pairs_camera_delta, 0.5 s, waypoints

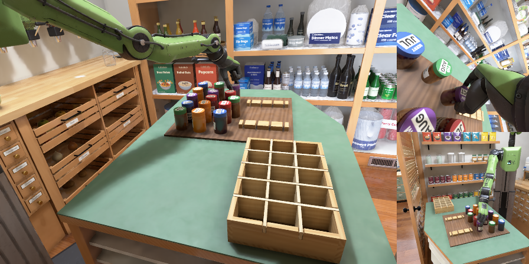R 150 -186 1018, 36 90 26, 54 -42 73, 23, tips 15 20 124, 15 72 125, 6 43 69, -10 40 61. Base. Camera 1293, -8 -88 -46

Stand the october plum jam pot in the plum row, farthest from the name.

position x=-1 y=-64 z=-58 rotation rx=+0.4 ry=+3.5 rz=+1.7 grip=-15 thumb thumb_x=+1 thumb_y=+17 thumb_z=-3 index index_x=+2 index_y=-18 index_z=-4 middle middle_x=+0 middle_y=+0 middle_z=-4 ring ring_x=+0 ring_y=+1 ring_z=-3 | base forward=+0 left=+0 turn_left=+0.0
